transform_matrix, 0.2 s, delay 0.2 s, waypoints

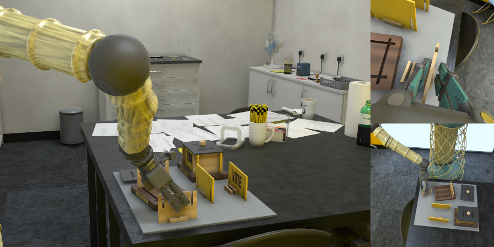R 625 -393 74, 57 -16 -81, -28 -96 0, 24. Camera -103 -1468 635, 56 80 -24, 82 -57 1
matrix: 0.774 -0.276 0.570 0.625 -0.223 -0.961 -0.162 -0.393 0.592 -0.001 -0.806 0.074; gripper: 0.024

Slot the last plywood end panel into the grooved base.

matrix: 0.775 -0.274 0.569 0.625 -0.218 -0.962 -0.167 -0.392 0.593 0.006 -0.805 0.074; gripper: 0.000
